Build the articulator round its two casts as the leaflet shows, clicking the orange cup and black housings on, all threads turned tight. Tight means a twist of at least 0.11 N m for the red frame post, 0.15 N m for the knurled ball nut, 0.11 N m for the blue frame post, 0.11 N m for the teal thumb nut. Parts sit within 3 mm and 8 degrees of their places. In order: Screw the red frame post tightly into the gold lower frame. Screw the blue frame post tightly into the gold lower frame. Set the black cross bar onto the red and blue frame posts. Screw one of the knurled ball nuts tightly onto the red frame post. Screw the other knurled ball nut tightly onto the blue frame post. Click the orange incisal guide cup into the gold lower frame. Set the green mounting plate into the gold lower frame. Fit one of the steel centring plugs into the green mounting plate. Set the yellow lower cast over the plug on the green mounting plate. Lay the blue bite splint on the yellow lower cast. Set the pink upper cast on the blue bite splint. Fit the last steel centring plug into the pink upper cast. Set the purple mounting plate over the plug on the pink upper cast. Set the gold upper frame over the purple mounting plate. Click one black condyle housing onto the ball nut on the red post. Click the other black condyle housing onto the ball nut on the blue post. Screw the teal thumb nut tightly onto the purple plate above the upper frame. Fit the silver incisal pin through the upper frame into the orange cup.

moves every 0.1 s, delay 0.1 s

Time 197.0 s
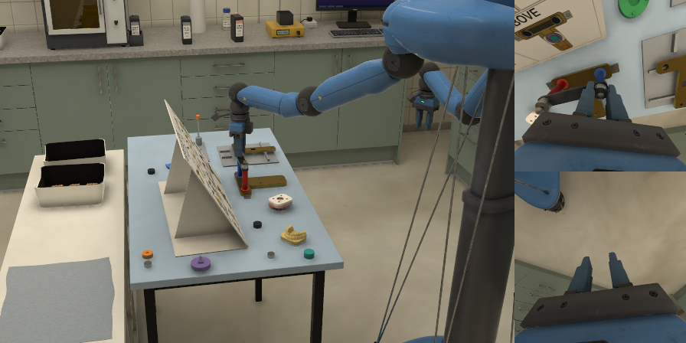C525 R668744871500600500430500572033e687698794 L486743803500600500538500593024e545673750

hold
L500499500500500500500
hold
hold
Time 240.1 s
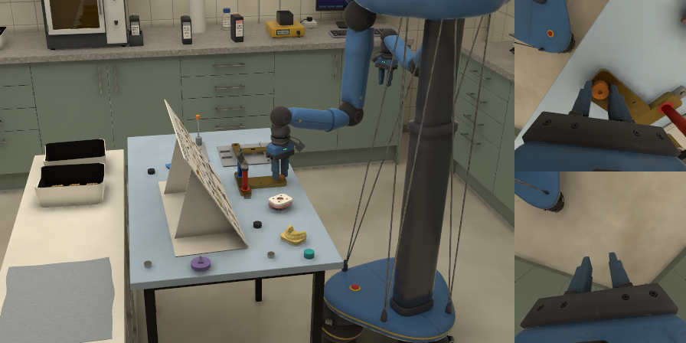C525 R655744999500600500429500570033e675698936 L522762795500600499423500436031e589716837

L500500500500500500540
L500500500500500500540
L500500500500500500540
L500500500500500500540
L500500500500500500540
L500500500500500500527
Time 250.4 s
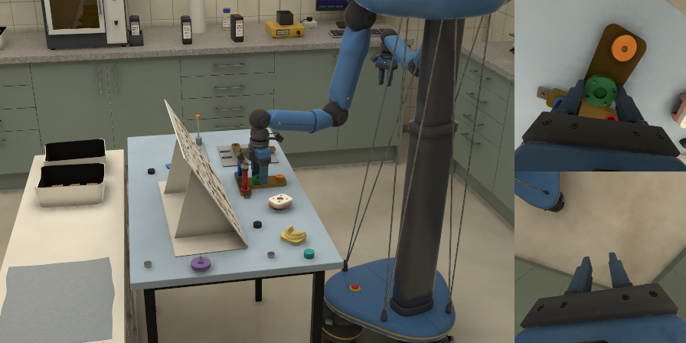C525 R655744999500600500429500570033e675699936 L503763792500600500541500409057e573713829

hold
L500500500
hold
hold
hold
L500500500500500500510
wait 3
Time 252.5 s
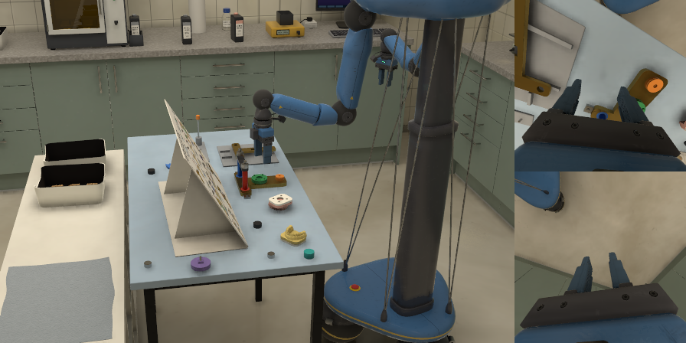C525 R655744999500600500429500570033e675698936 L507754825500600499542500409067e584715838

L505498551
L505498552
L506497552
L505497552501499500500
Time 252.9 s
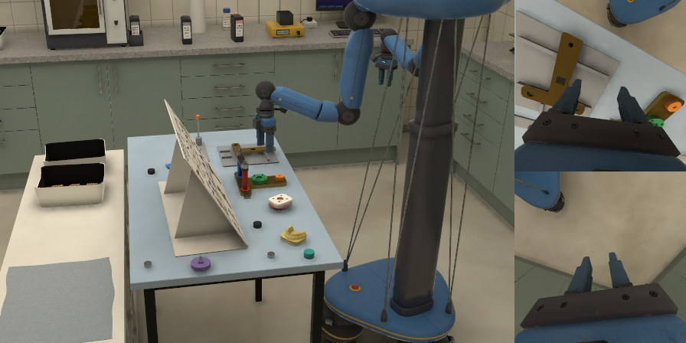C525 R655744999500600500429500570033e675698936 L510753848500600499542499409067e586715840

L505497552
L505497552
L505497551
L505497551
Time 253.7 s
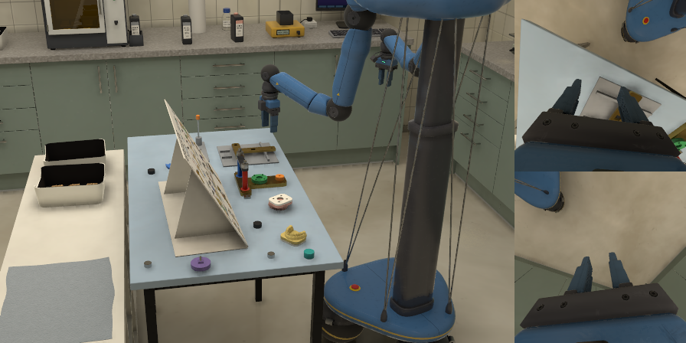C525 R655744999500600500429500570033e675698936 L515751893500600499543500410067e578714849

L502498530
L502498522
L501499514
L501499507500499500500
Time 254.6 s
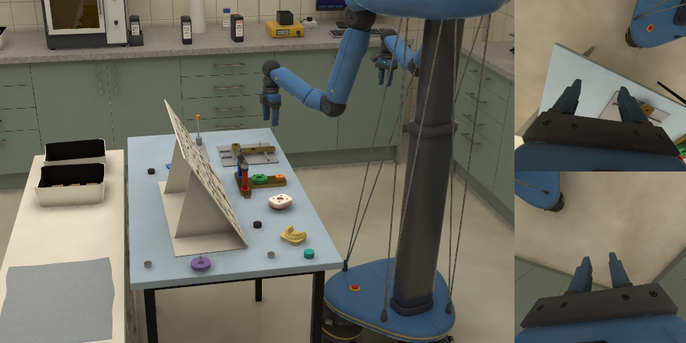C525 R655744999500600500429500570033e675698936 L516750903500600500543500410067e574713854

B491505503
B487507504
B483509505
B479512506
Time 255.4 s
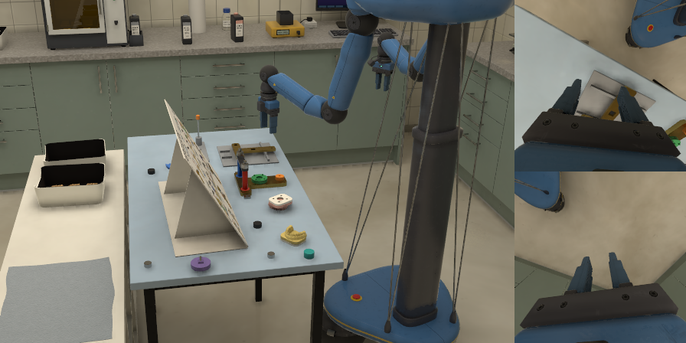C525 R648744994500600500427500568033e672698921 L513750880500600499547500411067e573713835

B461521512
B458523513
B456524513
B453526513
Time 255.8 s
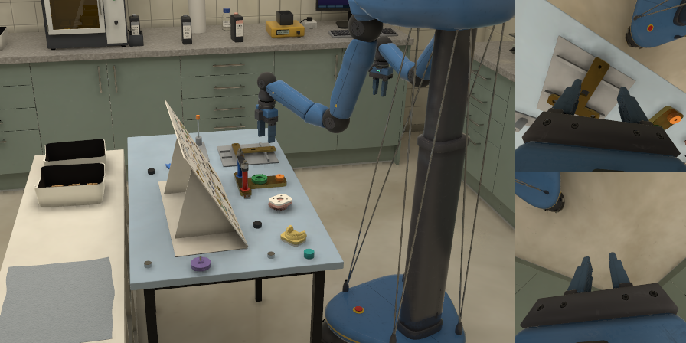C525 R640744971500600500424500565033e667698896 L510750851500600500550500414067e573713806

L500500499 B451527514
B449528515
B448528516
B446529516
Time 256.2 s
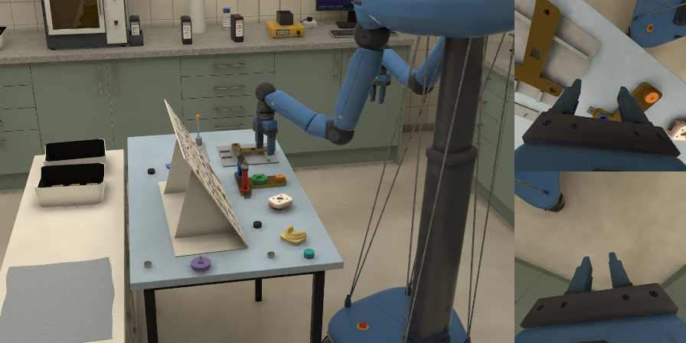C525 R633744944500600500421500561033e663698871 L509751819500600500554500416067e573713777

B445530516
B444530516
B445530516
B445530516
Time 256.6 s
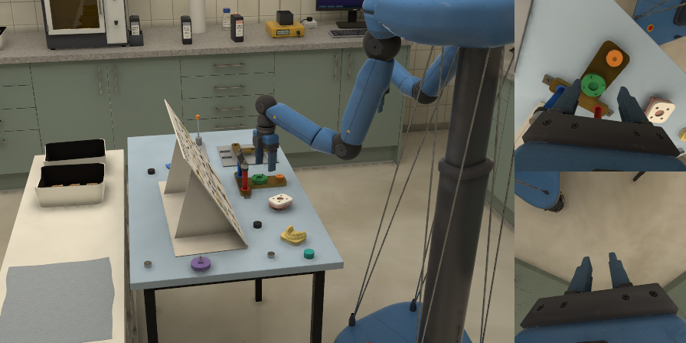C525 R627744915500600500418500557033e661698844 L509750783500600500558500419067e575713745

B444531516
B445530516
B446529516
B447529516
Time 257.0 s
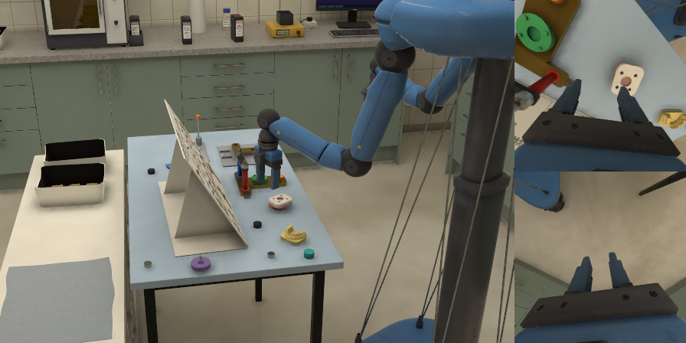C525 R622744889500600500415500553033e659698823 L510750753500600500562500421067e578713721

B449528515
B451527515
B453526514
B455525513
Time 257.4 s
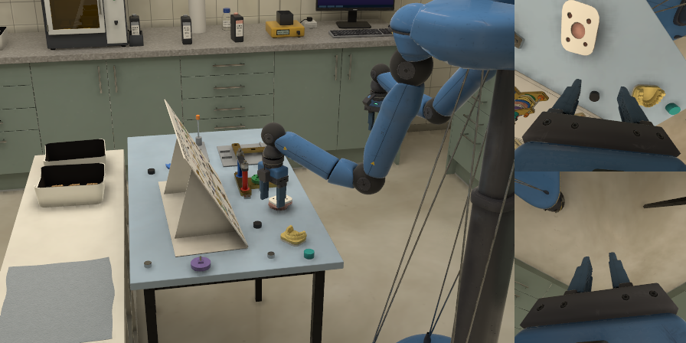C525 R619744859500600500413500549033e659699791 L514750717500600500566500425067e584713685

B458523512
B461521512
B464520511
B468518510
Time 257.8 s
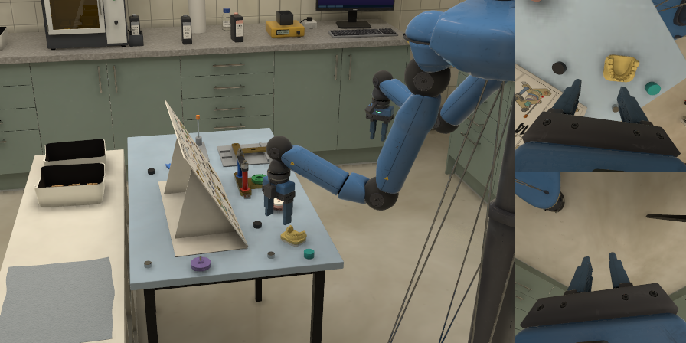C525 R617744837500600500411500546033e660698771 L518750691500600500569500427067e589713662

B471516508
B475514507
B478512506
B482510506
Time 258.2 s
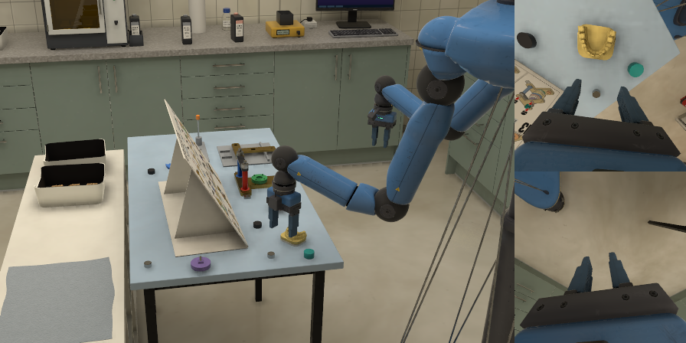C525 R617744824500600500410500544033e661699759 L521750675500600500570500429067e592713648

B486508504
B491505503
B495503502
hold
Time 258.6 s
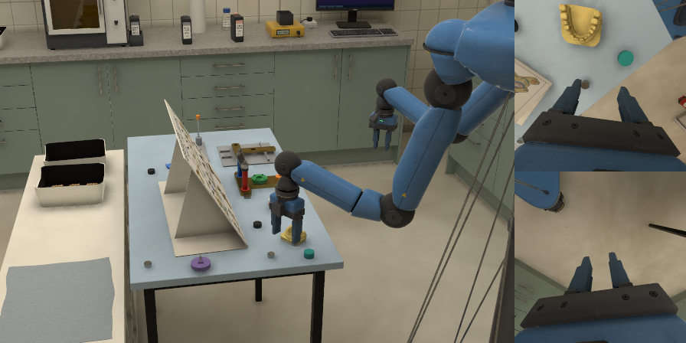C525 R616744818500600500410500543033e661699753 L522750669500600500571500430067e594713642

B500504498
B499510495
B498517493
B498523491
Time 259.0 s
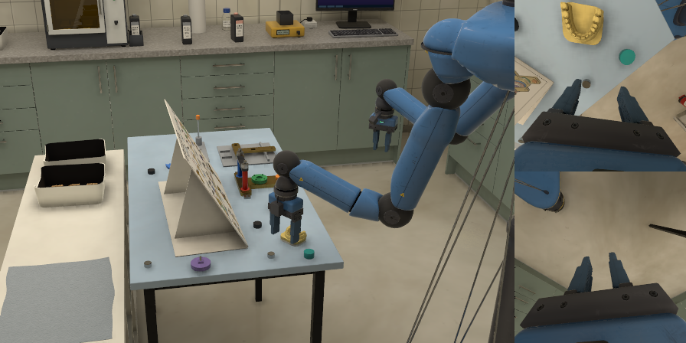C525 R616745817500600499410500544033e660698750 L520750669500600499570500429067e591713640

B498528489
B498534487
B497538485
B497542482
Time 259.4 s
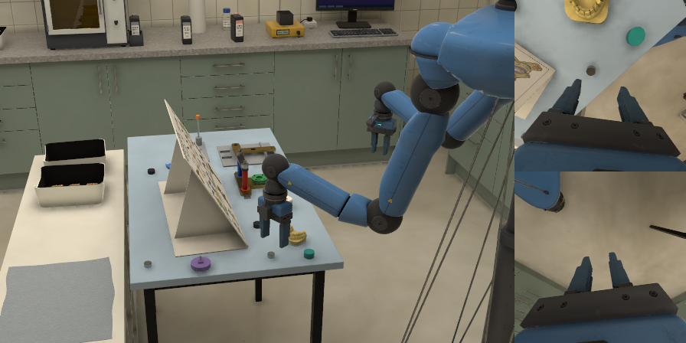C525 R612744807500600500412500547033e654698740 L510750663500600500567500426067e581713632

B497546481
B497550480
B496552479
B496555477
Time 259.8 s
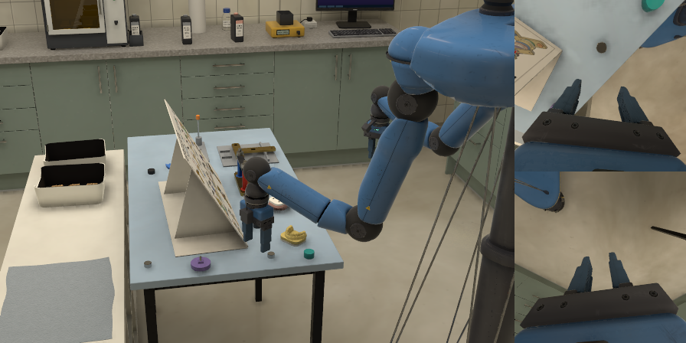C525 R608744795500600500415500552033e647698728 L498750657500600500563500422067e569713624

B496557477
B496558477
B497557477
B497557476
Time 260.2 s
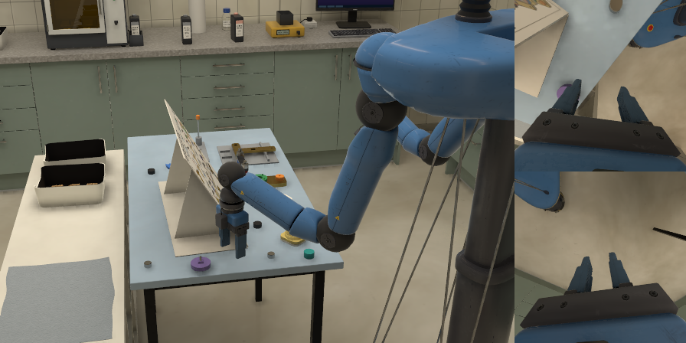C525 R601744780500600500419500558033e635698711 L481750650500600500557500418067e550713612

B496557477
B496555478
B497553478
B497550479
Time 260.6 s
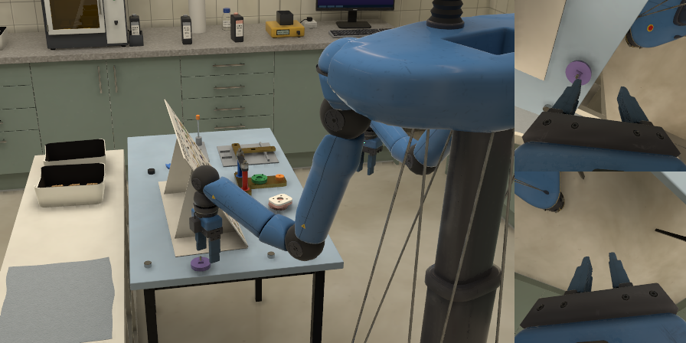C525 R592744764500600500424500564033e619699690 L462750644500600500551500414067e525713600

B496547481
B496543483
B497539484
B498533486
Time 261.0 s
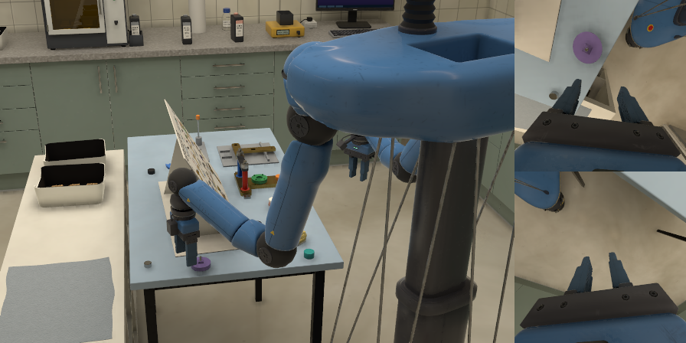C525 R585744754500600500427500569033e608699678 L449751641500600500546500411067e509713593

B498528489
B498523491
B499518493
B499511495
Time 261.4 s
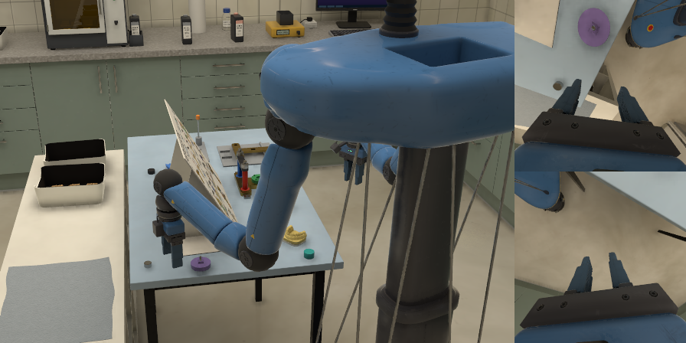C525 R580744748500600500429500571033e601699672 L441751640500600500543500410067e500713590

B499505498
hold
hold
hold
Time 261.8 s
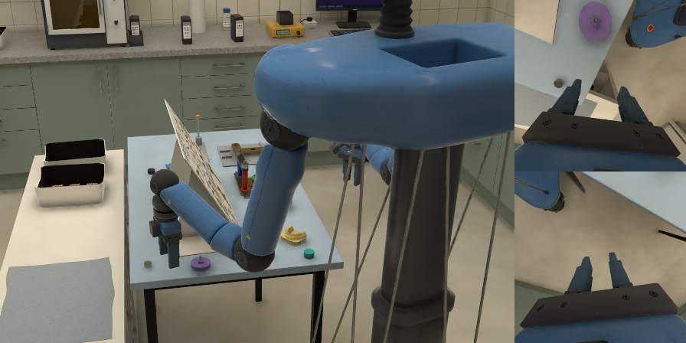C525 R580744748500600500430500571033e600698671 L441750639500600500543500410067e499713589

hold
hold
hold
hold
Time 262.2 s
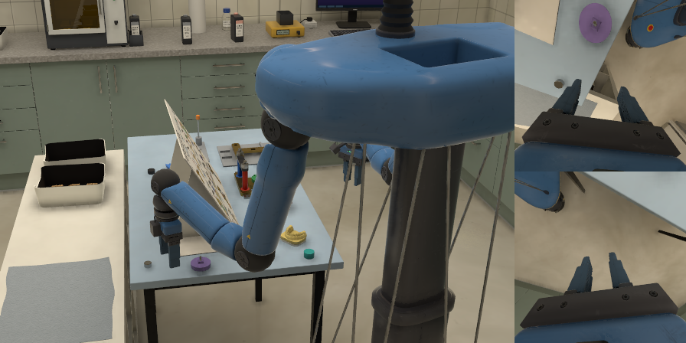C525 R580744748500600500430500571033e600698671 L440751639500600500543500410067e499713589

hold
L492501500500500500469
L483502501
L474504505
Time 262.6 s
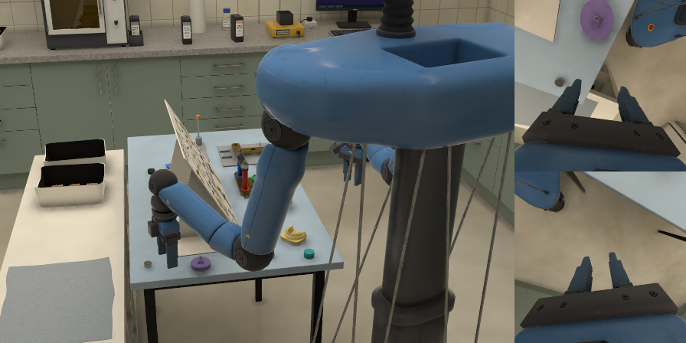C525 R580744748500600500430500571033e600698671 L438751640500600500543500410067e498712590

L469506510
L470506517
L476506524
L485505527
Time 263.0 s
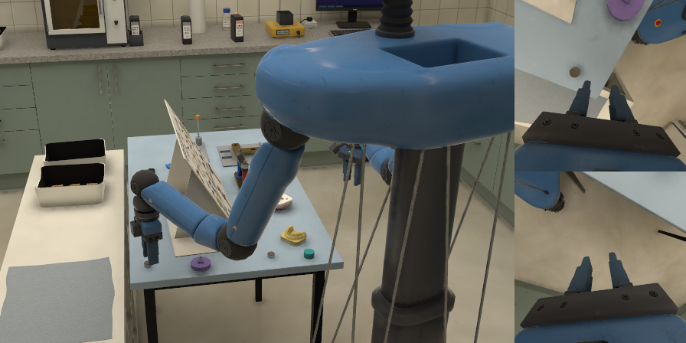C525 R580744748500600500430500571033e600698671 L424754647501600499543499410036e486707598

L492504527
L496502522
L498501516
L499501508
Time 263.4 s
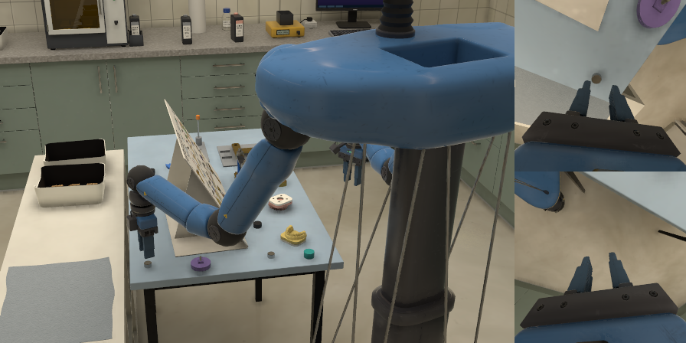C525 R580744748500600500430500571033e600699671 L422755657500600499543499410036e482703605

hold
hold
hold
hold
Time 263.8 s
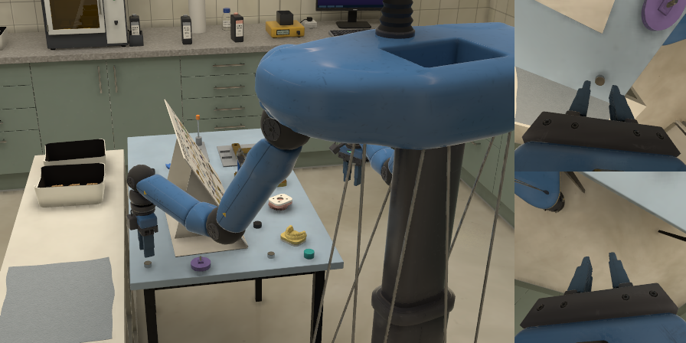C525 R580744748500600500430500571033e600698671 L422756658500600500543500410036e482703605

hold
hold
L500507500501500500500
L500514500
L500517500
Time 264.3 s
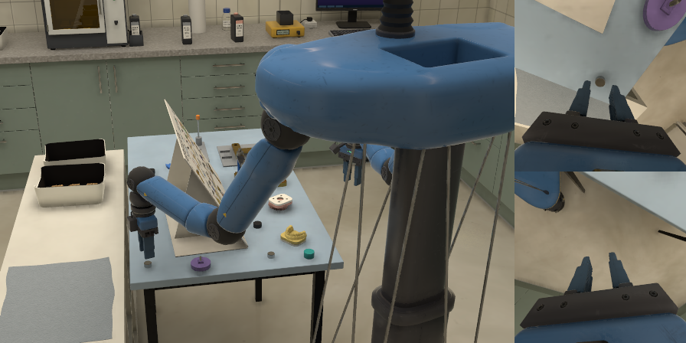C525 R580744748500600500430500571033e600698671 L422759658500600500543500410036e482703605

L500517500
L500514500
L501510500
L500505500
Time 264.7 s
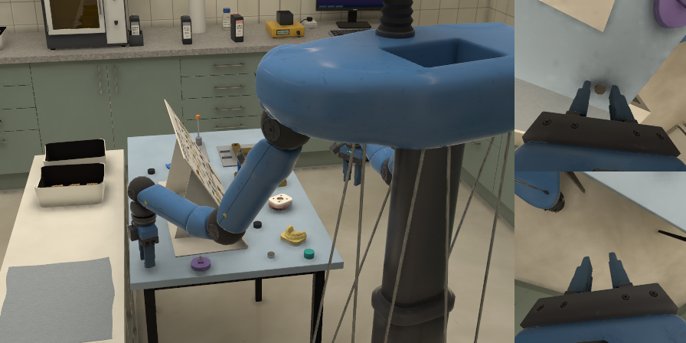C525 R580744748500600500430500571033e600698671 L422765658500600500543500410036e482703605

hold
hold
hold
L501500500500500500464
hold
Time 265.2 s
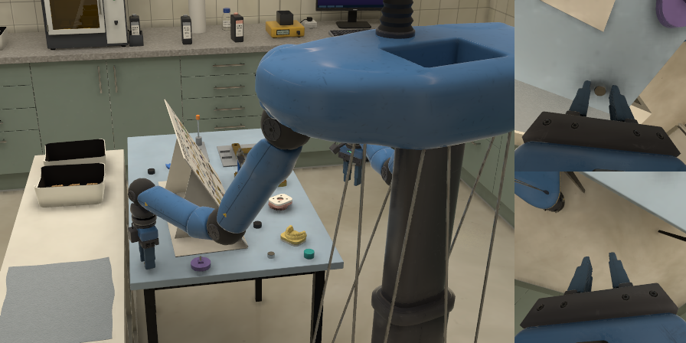C525 R580744748500600500430500571033e600698671 L422766658500600500543500410036e482703605

hold
hold
hold
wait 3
L500491499
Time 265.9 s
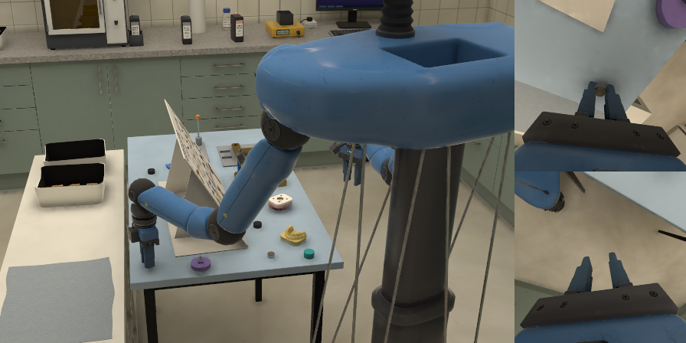C525 R580744748500600500430500571033e600698671 L422766658500600500543500410020e482703605

L500483499
L502481495
L505481489500499500500
L510484481500498500500
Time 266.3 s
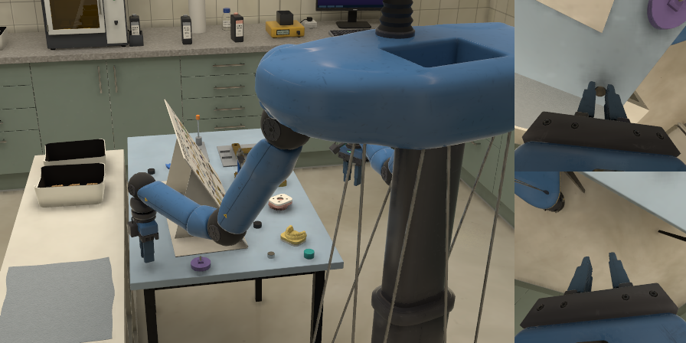C525 R580744748500600500430500571033e600698671 L422759656500600501543501410020e483705603

L514487473500497500500
L517490467499496500500
L518491465499495499500
L516492468500496499500
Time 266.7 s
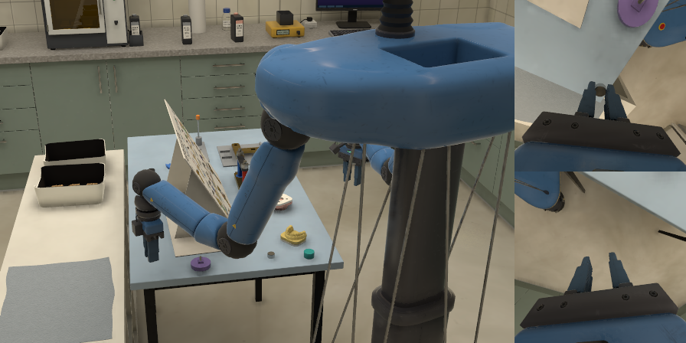C525 R580744748500600500430500571033e600698671 L429753644499600501548501412020e492710593

L513493474500497500500
L510495480499498500500
L507496486499498499500
L503498493
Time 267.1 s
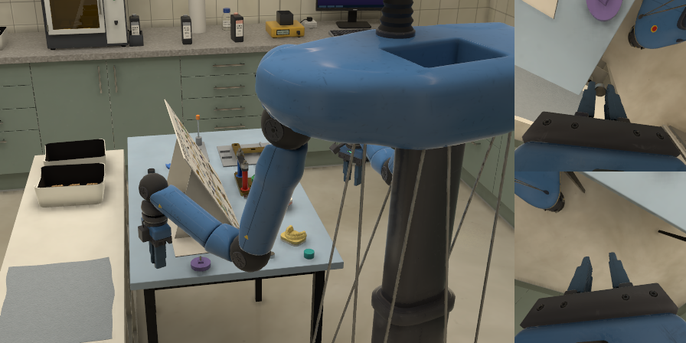C525 R580744748500600500430500571033e600698671 L434750633500600501551501414020e497713588

hold
L500500500
hold
hold
B500496501
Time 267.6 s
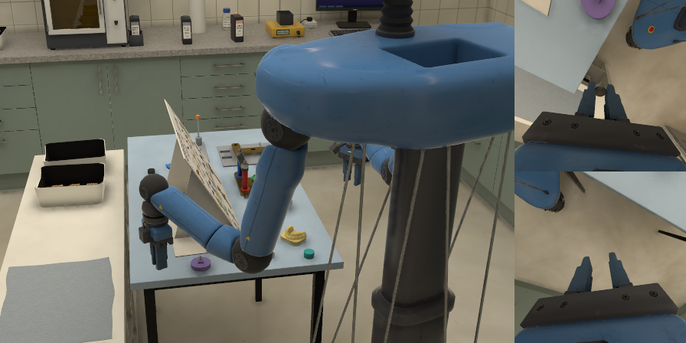C525 R580744748500600500430500571033e600698671 L434750632500600500552500415020e497713588

B501488501
B501479502
L503498502500500501500 B501472503
B502464503
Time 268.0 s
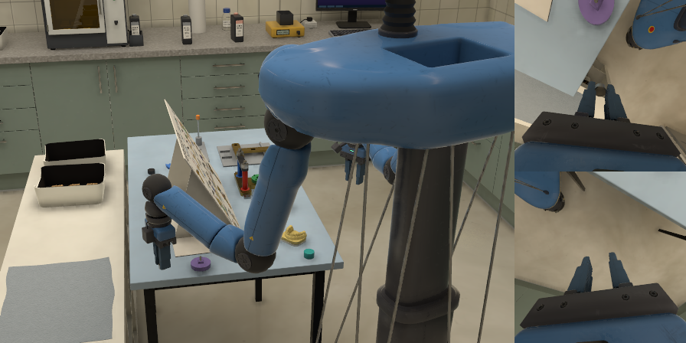C525 R584744750500600500429500571033e607699675 L439751634501600501553500415020e505713591

B502457503
B502452504
L501499500 B503448505
B503444506
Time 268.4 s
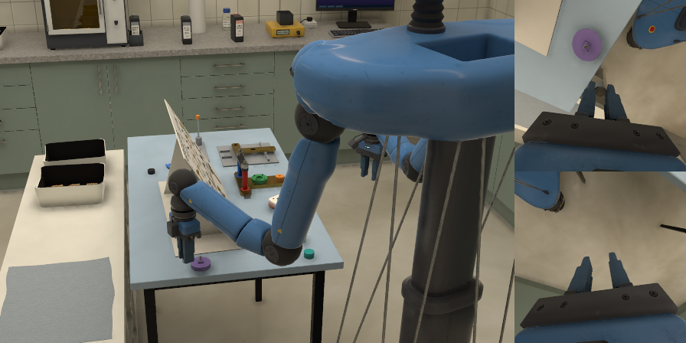C525 R601744760500600500428500570033e625699686 L457750642500600500553500415020e523713600

B503440506
B503438506
B503438506
B503439506
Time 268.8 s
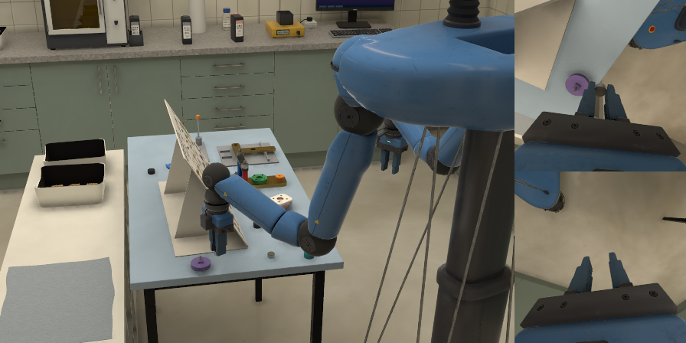C525 R621744773500600500427500568033e647698699 L479750653500600500555500417020e547713612

B503441505
B503444505
B503448505
B502453504
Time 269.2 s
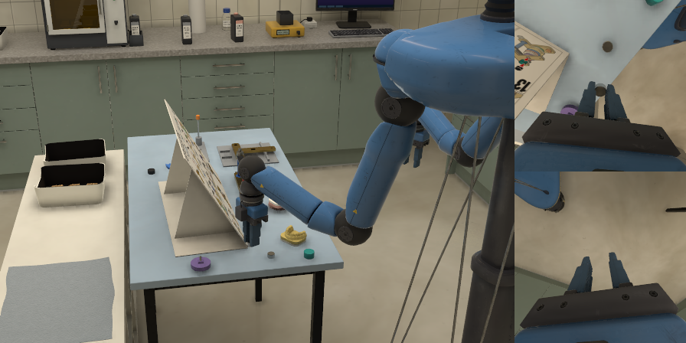C525 R641744786500600500426500567033e667698713 L502750663500600500556501417020e569713623

B502459504
B502465503
B501473502
B501481502
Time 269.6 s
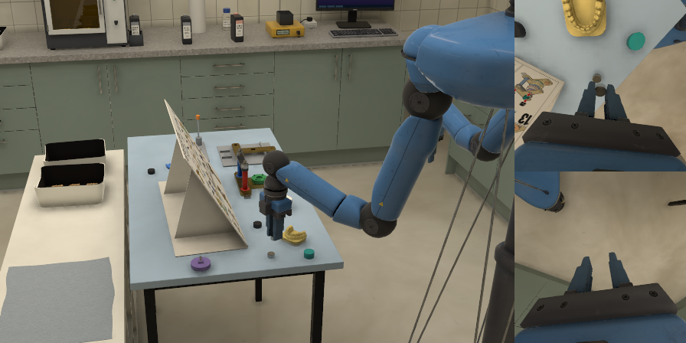C525 R655744795500600500425500566033e680698721 L516750671500600500557501418020e583713631

B501489502
hold
B502499499
B505498499
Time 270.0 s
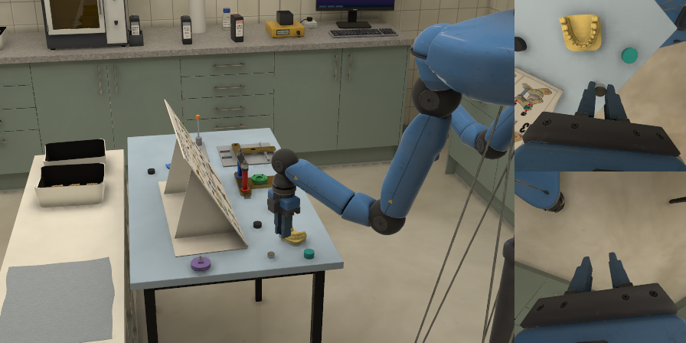C525 R657744797500600500425500566033e682698723 L519750673500600500558500418020e585713633

L500500500 B509495499
B512493499
B515491498
B518490498
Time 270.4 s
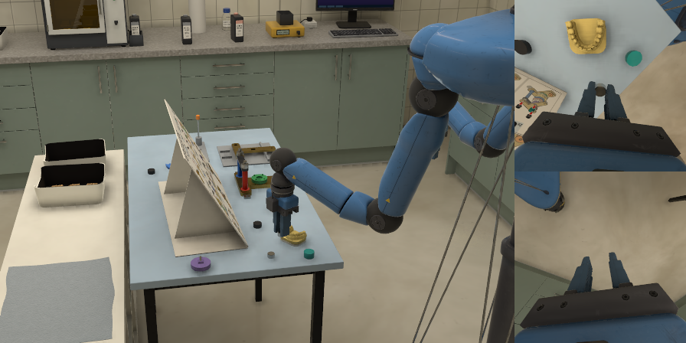C525 R657744802500600500425500566033e683699728 L519750677500600501557501418020e585713639

B520488498
B522487498
B525486497
B528484497
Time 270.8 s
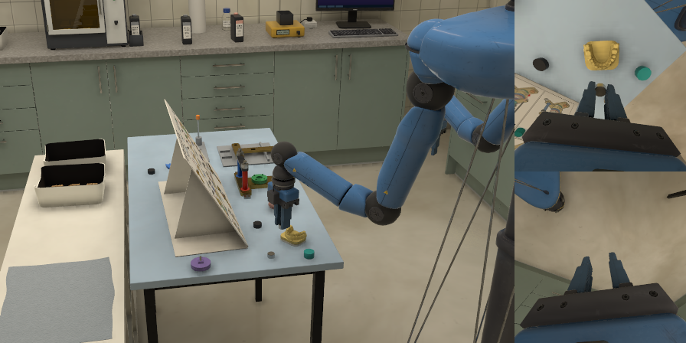C525 R659744813500600500426500567033e684699740 L520750689500600501557501418020e585713651

B530483497
B531482496
B532481496
B533480497
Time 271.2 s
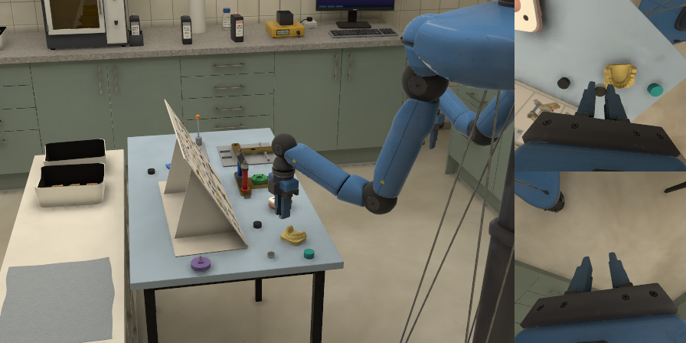C525 R661744829500600500426500568033e685699756 L521750707500600500556500417020e586713668

B535480496
B535480496
B535480496
B535479496
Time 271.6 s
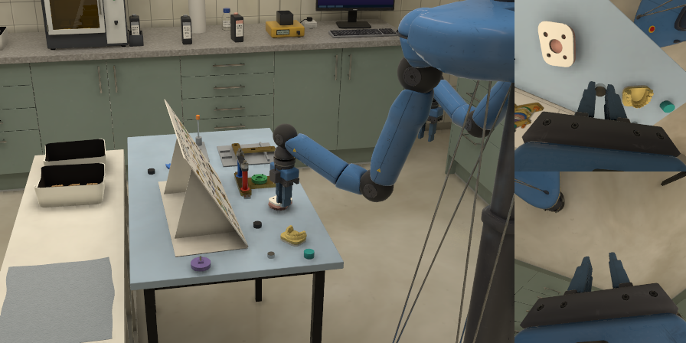C525 R664744844500600500427500568033e687698769 L522750724500600501555501416020e587713682

B536479496
B535480496
B534481496
B533481497
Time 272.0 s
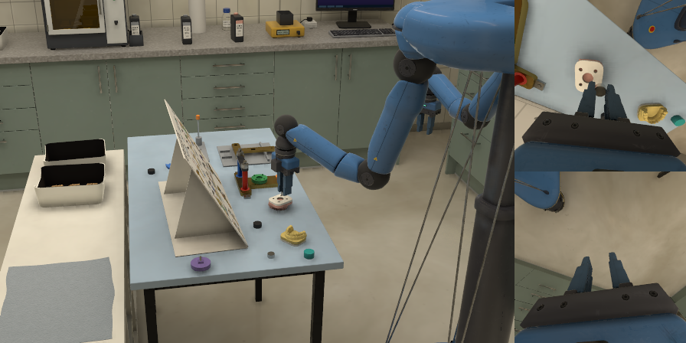C525 R667744863500600500428500569033e689698787 L524750744500600500554500416020e588713701

B532481497
B530482497
B528484497
B526485497
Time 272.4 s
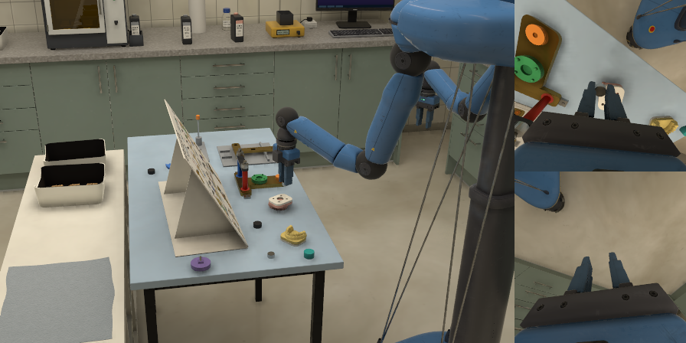C525 R670744881500600500429500570033e692698807 L526750764500600500553500415020e590713722

B523487497
B521488497
B519489498
B516491499
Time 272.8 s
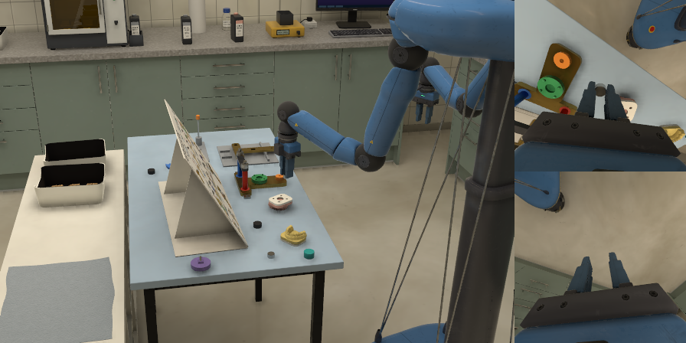C525 R673744893500600500429500571033e693698818 L527750777500600500552500415020e591713734

B512493499
B509494498
B507496499
hold
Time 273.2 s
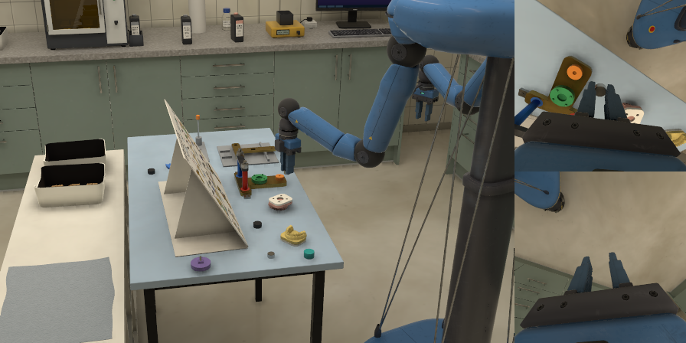C525 R674744898500600500430500571033e694698822 L528750783500600500552500414020e591713738

hold
hold
hold
hold
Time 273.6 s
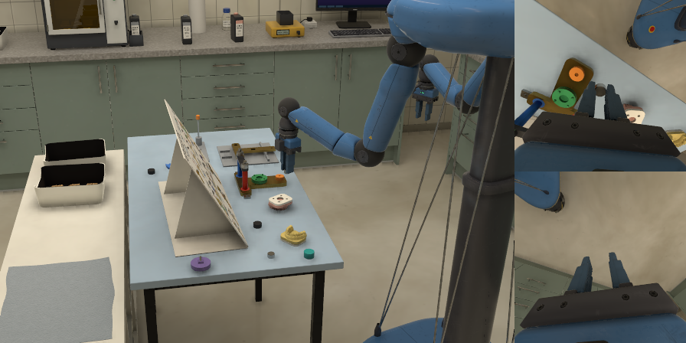C525 R674744899500600500430500571033e694698823 L528750784500600501552500414020e591713739

hold
L496500502500494500500
L491501503500488500500
L487502504500482500500
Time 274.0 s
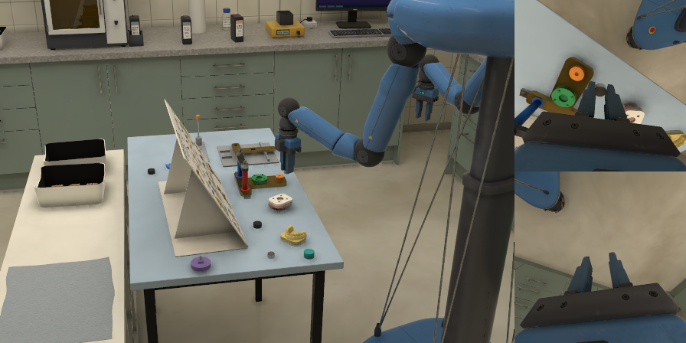C525 R674744899500600500430500571033e694698823 L527750784500600500557500418020e589712740

L483502505500477500500
L479502507500471500500
L477503509500467500500
L476503509500466500500
